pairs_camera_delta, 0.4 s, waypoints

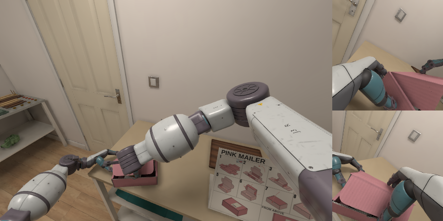R -143 280 706, 0 79 61, 5 -61 79, 101, tips 21 -3 155, 30 118 155, 6 120 155. L -298 325 812, 88 47 3, -23 50 -84, 74, tips 21 -11 156, 29 -106 157, 6 -104 154. Base. Camera 1542, 0 -85 -52

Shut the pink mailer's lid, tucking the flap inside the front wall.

R: position x=+0 y=+3 z=+1 rotation rx=+1.8 ry=+0.0 rz=-0.1 grip=-2 thumb thumb_x=+1 thumb_y=+1 thumb_z=+0 index index_x=+0 index_y=+0 index_z=+0 middle middle_x=+0 middle_y=+0 middle_z=+0 | L: position x=+0 y=+0 z=+0 rotation rx=+0.0 ry=+0.0 rz=-0.1 grip=-16 thumb thumb_x=+1 thumb_y=-10 thumb_z=-2 index index_x=+1 index_y=+7 index_z=-2 middle middle_x=+0 middle_y=+6 middle_z=+0 | base forward=+0 left=+0 turn_left=+0.0
